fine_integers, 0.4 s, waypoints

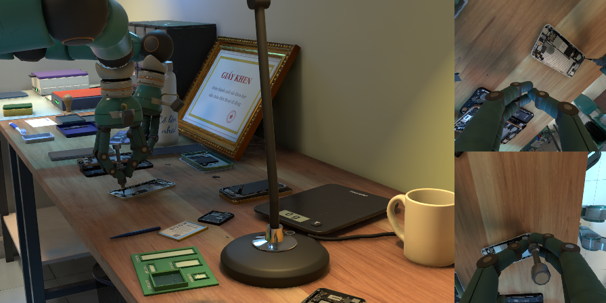R 503 -121 62, 1 0 -100, -100 1 -1, 3, tips 0 -10 144, 12 8 146, -12 12 145. L 581 20 56, -28 -12 -95, -70 -65 29, 0, tips 0 4 144, 12 -4 146, -12 -5 146. Base. Camera 172 -1256 391, 43 87 -25, 90 -45 -2
50292,-12058,6203,-22045,22360,-99,311,0,-1002,14430,1152,832,14593,-1151,1206,14533,58114,2011,5636,26471,-11706,-3098,0,0,429,14448,1152,-364,14633,-1151,-503,14587,0,0,0

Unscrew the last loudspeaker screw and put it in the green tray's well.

50584,-12000,5990,-28281,13682,-83,0,0,948,13367,1152,-113,14148,-1151,-901,13535,58126,2005,5643,26470,-11707,-3100,0,0,274,14397,1151,-260,14561,-1151,-408,14547,21,1,0
